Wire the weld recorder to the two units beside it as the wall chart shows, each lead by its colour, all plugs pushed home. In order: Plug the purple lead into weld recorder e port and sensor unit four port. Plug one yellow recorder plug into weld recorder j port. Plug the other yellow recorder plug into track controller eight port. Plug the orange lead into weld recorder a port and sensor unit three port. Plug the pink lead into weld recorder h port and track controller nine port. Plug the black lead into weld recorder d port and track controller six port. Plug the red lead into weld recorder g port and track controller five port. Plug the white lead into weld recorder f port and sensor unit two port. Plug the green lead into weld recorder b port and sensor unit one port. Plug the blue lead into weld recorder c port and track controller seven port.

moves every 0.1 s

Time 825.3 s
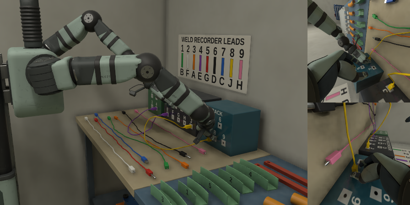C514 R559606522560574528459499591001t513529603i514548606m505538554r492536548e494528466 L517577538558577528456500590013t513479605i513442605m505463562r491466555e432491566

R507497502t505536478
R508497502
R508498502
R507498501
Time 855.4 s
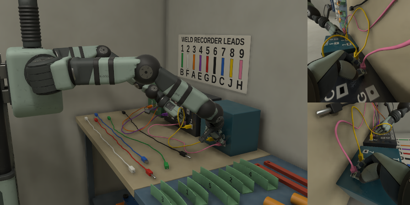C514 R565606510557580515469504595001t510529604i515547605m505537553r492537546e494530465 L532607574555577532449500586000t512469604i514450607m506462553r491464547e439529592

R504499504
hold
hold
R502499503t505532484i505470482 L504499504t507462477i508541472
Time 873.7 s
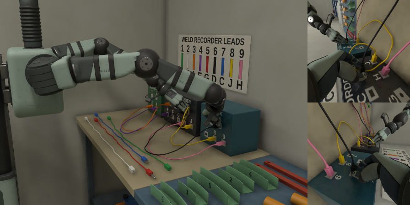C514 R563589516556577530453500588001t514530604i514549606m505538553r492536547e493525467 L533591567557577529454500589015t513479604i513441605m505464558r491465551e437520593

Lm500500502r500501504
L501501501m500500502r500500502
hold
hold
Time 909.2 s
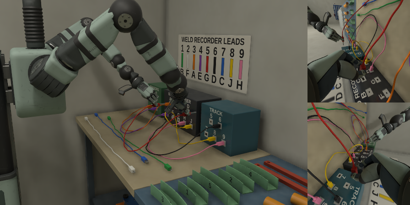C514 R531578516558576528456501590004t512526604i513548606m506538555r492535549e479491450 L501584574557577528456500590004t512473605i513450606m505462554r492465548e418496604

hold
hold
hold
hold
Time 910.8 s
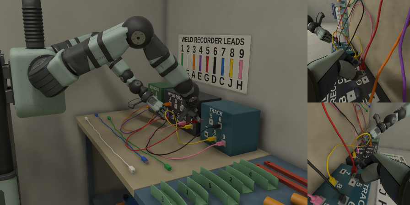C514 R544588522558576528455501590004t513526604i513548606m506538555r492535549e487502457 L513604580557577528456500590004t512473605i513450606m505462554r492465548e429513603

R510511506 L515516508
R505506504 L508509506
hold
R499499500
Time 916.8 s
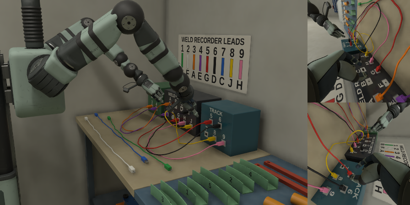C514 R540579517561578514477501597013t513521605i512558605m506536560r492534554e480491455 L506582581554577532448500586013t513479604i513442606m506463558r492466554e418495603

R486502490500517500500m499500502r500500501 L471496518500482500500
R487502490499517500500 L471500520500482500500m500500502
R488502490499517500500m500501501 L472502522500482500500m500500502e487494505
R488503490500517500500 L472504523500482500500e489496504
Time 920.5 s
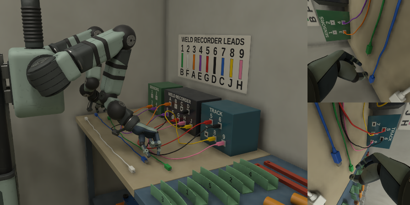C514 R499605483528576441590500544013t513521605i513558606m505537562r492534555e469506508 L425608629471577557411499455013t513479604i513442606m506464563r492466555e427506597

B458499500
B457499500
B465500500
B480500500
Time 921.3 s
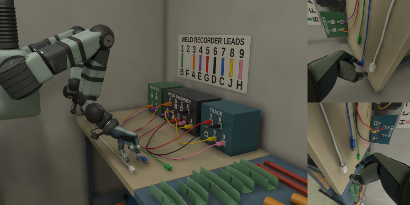C514 R483606474528576441590500544013t513521605i513558606m505537562r492534555e453507499 L409608620471577557411499455013t513479604i513442606m506464563r492466555e410506588

hold
hold
hold
hold
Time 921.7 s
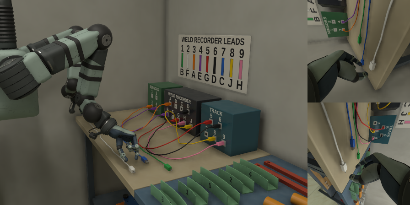C514 R481605474529576442590500544013t513521605i513558606m505537562r492534555e453506499 L407607619471577557411500455013t513479604i513442606m506464563r492466555e410506588

hold
R499501499 L499501499
R498509499500500499500 L498508499
R499519500500500498500 L498517500501500501500
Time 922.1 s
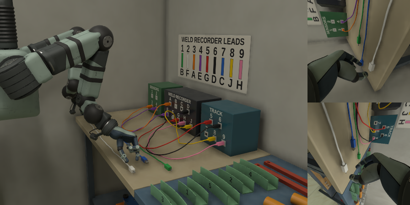C514 R481607474529576442590499544013t513521605i513558606m505537562r492534555e453509500 L408609620471577557411500455013t513479604i513442606m506464563r492466555e411508588

R500523501 L499521501
R500520500 L500519500
R499511500500500500500 L499510499
R499503499
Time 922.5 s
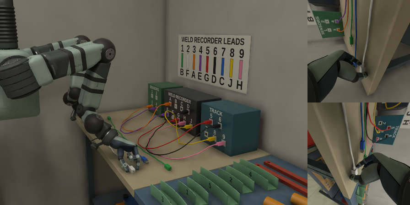C514 R482614474530575441590499544013t512521605i513557606m505537562r492534555e454518503 L408616620470576557411499455013t512478604i512443605m506464563r492466555e415516588

hold
L499501499
Rt501502500i500497500 Lt500499500i500503500
Rt500505500i500494500 Lt501495500i501506500
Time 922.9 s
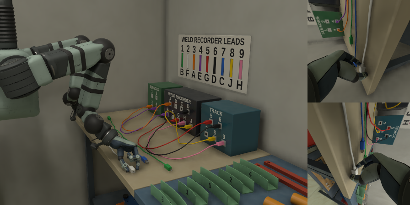C514 R482614474530575441590499544012t512522605i512557606m505537562r492534555e454518503 L408616620470576558411499455012t512478604i512443606m506464563r492466555e415517588

Li501506500
Rt501506500i501493500 Lt501495500i501507500
Rt501505500i501492500 Lt500496500i501508499
Rt500505500i501491499 Lt500496500i501509499
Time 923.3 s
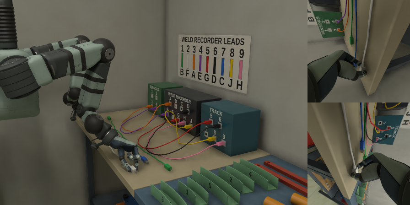C514 R482614474530575441590498544005t512527605i513553607m505537563r492534555e454518503 L408616620471576558411499455006t512473605i512446606m506464563r492466555e415517588

Rt500502500i501491499 Lt500496500i501509499
Rt501506498i502490497m500500499 L498501498t500499500i501506499
Rt502512496i503486495m500500497r500500498 Lt501494498i502509497m500500499r500500499
Rt502516494i503483493 Lt501489496i502514495m500500497r500500497
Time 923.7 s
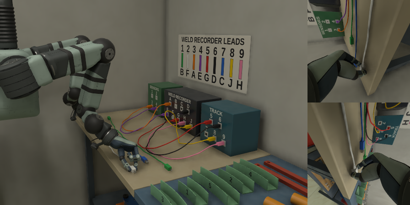C514 R482614474530575441590498544002t513528605i513550607m505537561r492534554e454518503 L408616620471576558411500455003t513472605i513449606m506463562r492466555e415517588

R498499499m500500497r500500497 L498499498t502485494i503517493
R499490501500499500500t502516494i503482493m500500497 L500490498t501486495m500500497
R501478505501497500500t501513496i503484495r500500498 L504478500500502500500t501488496i502514495m500500497r500500498
R504471517502493500500t501509498i502489497m500500497r500500498 L514470501501508501500t501492498i502509497r500500498
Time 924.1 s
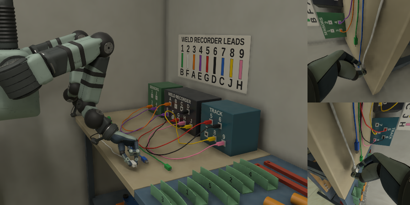C514 R483608477532576443588498547002t512528605i514550607m505537557r492534552e453513502 L410610621472576558409499458002t513472604i513450606m506463558r492466552e413511588

R508470530503488499500t501508498i501490497r500500498 L523468502501514502500t500493498i501507498m500500497r500500498
R508472537503484499500m500500498r500500498 L527470501500517503500t501492498r500500498e454457519
R506475540503482499500m500500498r500501498 L526475500500517503500i501508498m500500498r500499498e454467520
R504479540504482499500t501510497i501491497 L524480498501518503500m500499498e459478518
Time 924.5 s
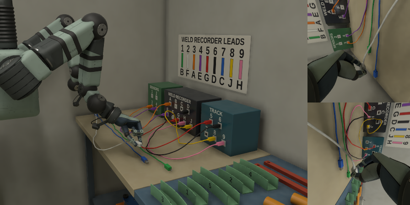C514 R486597494545577455575495566003t512528605i514549607m505537555r492534549e449498497 L422598621484575564402496481003t513472604i513450606m506463556r492466549e396493594

R501484539504482499500 L522483496501518502500
R498488538504482499500e502489485 L519486495501518502500t501491498i502510497r500499499
R496491538505482499500 L517489494501519503500t501489497i502511496m500500499
R495493537505482499500t502510497i502489497r500501500 L517490494501519503500t501491497i501510497r500499499
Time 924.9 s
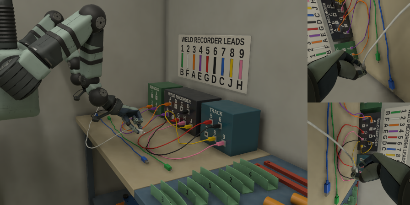C514 R486592511556579474554489583003t512528605i513550606m505537554r492535549e449491491 L431593619500574567401492509003t513472605i514450606m506462554r492464548e381488600

R495494537504482499500 L517490494501518503500i501509497
R494494537504482499500t502511497i502488496r500501499 L517491493501518503500t501492498i501508498
R494494537504482499500t502512496i502486495m500501499 L517491493501518502500
R494494537504482499500t502514495i502485494 L516491493501518502500m500500501
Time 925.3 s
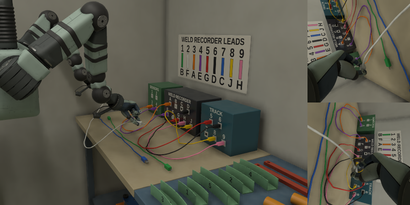C514 R484590527561578491533485593003t513528605i514549607m505537554r492536548e452490484 L438589617514574566406489532003t513472605i513450606m506462554r492464548e374488603

R495494537504482499500t502516495i501484494r500500499 L516491493501518502500r500500501
R495494536504481499500t502517494i501483493m500500499 L516491494501518502500
R495494536504481499500 L516491494501518503500e497502503
R495494537505482499500 L516491494501518503500
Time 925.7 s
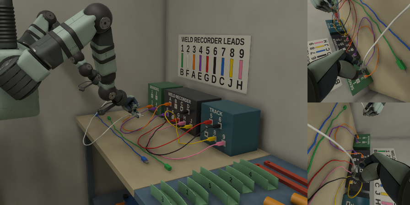C514 R483587547562577515503478598003t513528605i513549606m505538553r492536547e455491481 L447585614531573561421485559003t513472605i513450606m506462555r492464549e371488604

R495494537505482499500 L516491494500518503500
R495494537504481499500 L516492494500518503500
R495494537504481499500 L517491494501518502500
R495494536504482499500e507517508 L517491493501517502500
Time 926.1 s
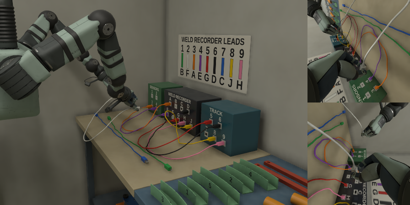C514 R481585564556574536476473593003t513528605i513549606m505538553r492536547e457496483 L455582612543574551440481578003t513472605i513450606m506462555r492464549e373488604

R496494534504483499500 L516491494500516502500
R496495528503485500500t502514495i503486495 L513493495500514502500
R497496521502489500500t502516495i503484494 L510494496500511501500
R498497511502494499500t502511496i502489496 L505496497501506501500
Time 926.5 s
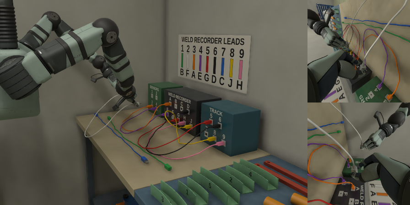C514 R479583577549573549458470586003t513528605i514549606m505538553r492536547e459502487 L461579611550575542456480588003t513472605i513450606m506462555r492464549e376489603

Rt502508498i501491498
Rt502509497i501491497m500500501r500500501 L499499498500500500500
hold
Rt500509498m500500502
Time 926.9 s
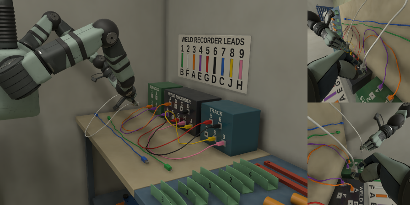C514 R479583577549572550458470585003t514528605i513550606m505538554r492536548e459503487 L461579610550575542457480588003t513472605i513450606m506462555r492464549e377489603

hold
hold
L499499498 B502500500
B510500500
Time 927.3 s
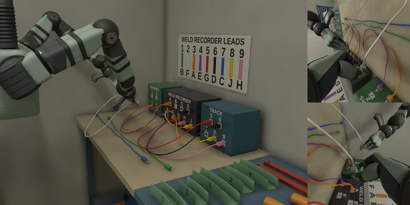C514 R479583577549572549458470585003t513527605i513549606m505538555r492536548e459503488 L461579610550575542457480588003t513472605i513450606m506462555r492464549e377489603

B522500500
B532500500
B537501500
B537501499
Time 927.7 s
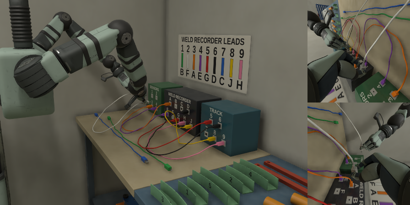C514 R493583584548572549458470586003t513527605i513549606m505538555r492536548e470503493 L475580617550576542457480588003t513472605i513450606m506462555r492464549e389489609

B530500499
B519500500
Rt501510497
hold
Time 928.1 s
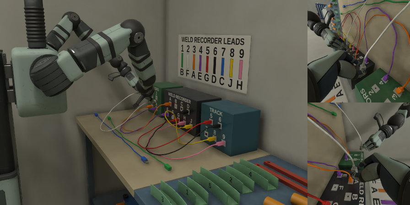C514 R499583587549572549458470585003t513528605i513549606m505538555r492536548e478502497 L480579620550575542457480588003t513472605i513450606m506462555r492464549e396488613

R497498498500500500500
hold
hold
hold
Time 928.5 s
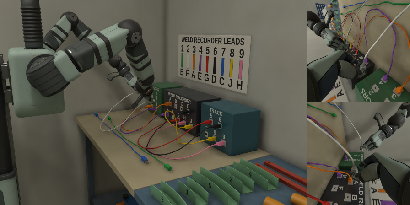C514 R498583587548572549458470586003t513528605i513550606m505538555r492536548e478503497 L480579620550575542457480588003t513472605i513450606m506462555r492464549e396489613

Lt502492497
hold
hold
hold
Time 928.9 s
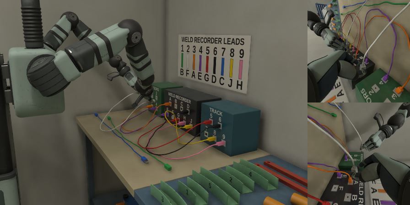C514 R498583586549572549458470586003t513528605i513550606m505538555r492536548e478503497 L480579620551575542457480588003t514472604i513450606m506462555r492464549e396489613

hold
hold
R506510502 L502501509
R512520505 L505503520
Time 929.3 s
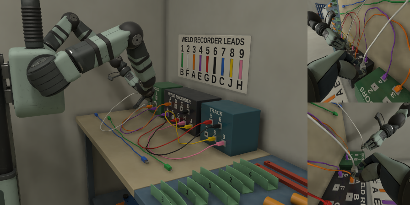C514 R500586587549572549458470586003t513528605i513550606m505538555r492536548e479504498 L481580623550575542457480588003t514472604i513450606m506462555r492464549e396490613

R518529509 L510508528
R522534511 L514513530
R523532511t501510497 L518517524
R523527510 L520518516
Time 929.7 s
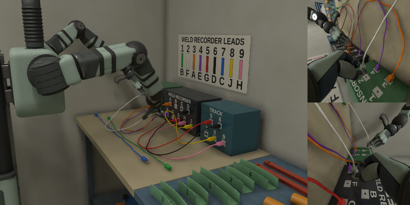C514 R510600593548572549458470585003t513528605i513550606m505538555r492536548e482520502 L488587635550576542457480588003t514472604i513450606m506462555r492464549e402498617

R521522508t500508498i502489497 L518517509
R517517506 L515514505
R509509503 L508508502
R502502501 L502502500
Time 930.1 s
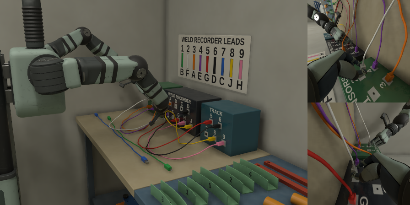C514 R516606596548572549458470585004t512527605i514549606m505538555r492536548e482533504 L493592638550576542457480588003t514472604i513450606m506462555r492464549e409506617

hold
Lt500493498
hold
R500499498
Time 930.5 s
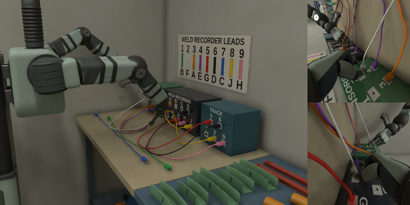C514 R516606596548572549458470585004t512527605i514549606m505538555r492536548e482533504 L493592638550575542457480588003t513472604i513450606m506462555r492464549e409507618

hold
R499498497
hold
hold
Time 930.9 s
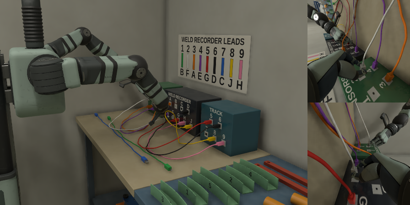C514 R516606595548572549458470585004t512527605i514549606m505538555r492536548e482533504 L493592638550575542457480588003t513472604i513450606m506462555r492464549e409507618

hold
R502499501500503501500 L502497499500503501500
R503499503500506502500 L504496500499505502500
R503499502 L504497500499503502500
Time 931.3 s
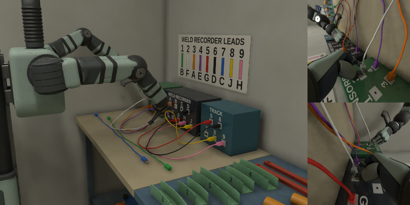C514 R517606597550573547463469588004t512527605i514549606m505538555r492536548e482533505 L494591638551577539461480590003t513472604i513450606m506462555r492464549e410508617

R503499500499502500500 L503499500
R503499500 L503499499
R503498500500500500500 L503498499
R503499500 L504498501
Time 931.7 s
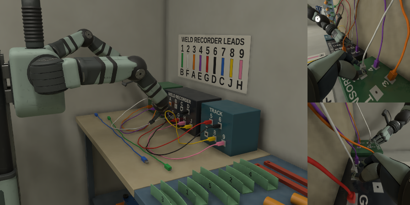C514 R519606597550574546463470588004t512527605i514549606m505538555r492536548e481533505 L496591639550577539461480590003t513472604i513450606m506462555r492464549e411509617

R505499499 L504499501
Rt501510497 Li501510497
Rt500512497i501488496m500500499 Lt500491498i502511496m500500499r500500499
R502499499t501513496i502487495r500500499 Lt500489497i502512495
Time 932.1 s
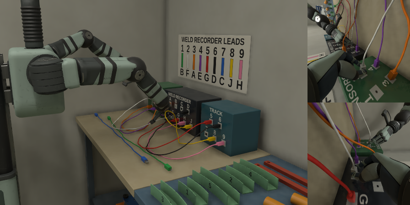C514 R519606597550574546463470588003t513527605i513549606m505538554r492536548e481535506 L496591639550577539461480590003t514472605i514450606m506462554r492464548e412510617

Rt501514495i502485494 L501498500t500487496i502513495
Rt501516495i502484494m500500499 Lt500485495i502514495m500500499r500500499
Rt501521492i503480491 Lt500480492i503519492
R504499499t504533484i507469482r500500501 L503499501t502469484i506530483
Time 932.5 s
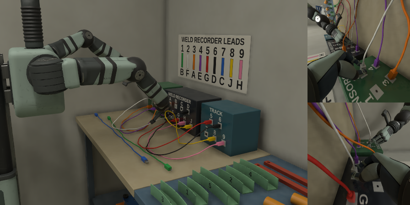C514 R519606597550574546463470588003t513527605i513548606m505538553r492536547e481535506 L497591639550577539461480590002t514471604i516450606m506462553r492464547e412510617

R507499499t506541475i509461472 L505499502t504461476i507538473
R508499499r499500500 L506499502i506539472
R509498499t506541475i509461471 L507499502
R510498499t506540475 L507498503t505463477i508539472
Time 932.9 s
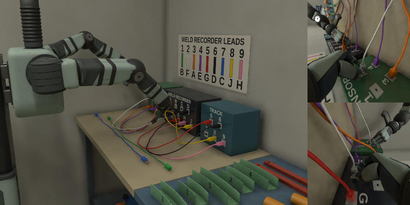C514 R520606598549574546462470588001t513529604i514548606m505538553r491536547e481536506 L498591640550578539461480590000t514469604i514450606m506462553r492464547e413512617

R511499499 L508498504
R512499499 L508498504
R513498499 L508498504
R513499498t504538477m500500499 L507499504
